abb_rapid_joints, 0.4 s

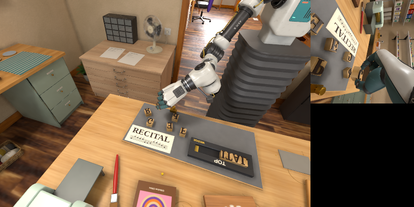R joints 15 30 80 -20 -74 14, 442 -588 100, -32 -59 -74, 87 -48 0, 17, tips 15 24 124, 16 68 125, 7 45 63, -10 43 56, -22 42 51. Torso joints 458. Base. Camera 905 -556 559, -71 -9 -70, -15 99 2
MoveAbsJ [15.2,30.4,79.6,-20.3,-74.2,13.7], vmax, fine, tool0;
g_MoveTo 17.2;
Set_thumb [14.9,24.5,124.0];
Set_index [15.8,68.3,125.1];
Set_middle [6.7,44.9,62.7];
Set_ring [-10.0,42.5,56.1];
Set_little [-21.8,42.0,51.0];
Set_torso [458.1];
Set_base [0.0,0.0,0.0];

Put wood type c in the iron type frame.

MoveAbsJ [15.2,30.6,79.3,-20.1,-73.9,13.8], vmax, fine, tool0;
g_MoveTo 1.7;
Set_thumb [15.9,37.8,120.9];
Set_index [17.2,55.5,122.0];
Set_middle [6.7,44.4,62.4];
Set_ring [-10.0,43.2,55.7];
Set_little [-21.5,42.2,51.1];
Set_base [-12.0,-30.1,4.2];
